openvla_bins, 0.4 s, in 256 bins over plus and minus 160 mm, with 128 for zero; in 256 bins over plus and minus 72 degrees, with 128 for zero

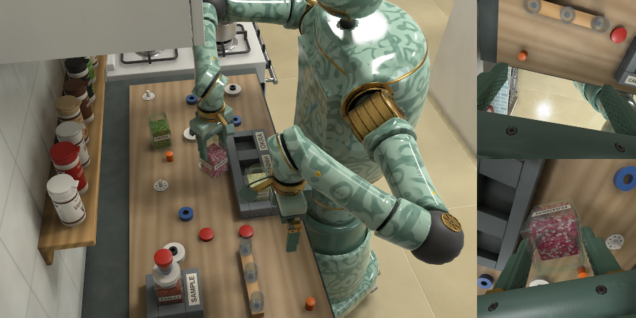R -68 -26 1269, 0 70 71, -70 51 -50, 58. L 95 132 987, 1 70 71, -18 -70 69, 110. Base. Camera 1037, 0 -70 -71

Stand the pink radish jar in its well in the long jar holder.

189 108 135 128 161 163 93 128 128 128 128 128 128 255 128 128 128
